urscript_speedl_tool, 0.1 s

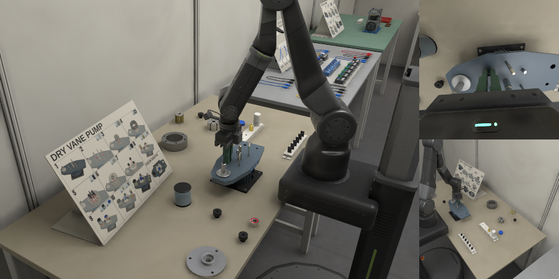R 73 706 1142, 0 100 0, 50 0 87, 6. Base. Camera 799, 1 48 88, 100 -1 0

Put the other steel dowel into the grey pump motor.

speedl(in_tool([0.003, -0.001, -0.001, -0.02, 0.01, 0.00]), a=5)
rq_move(212)
set_base([0.000, 0.000, 0.00])
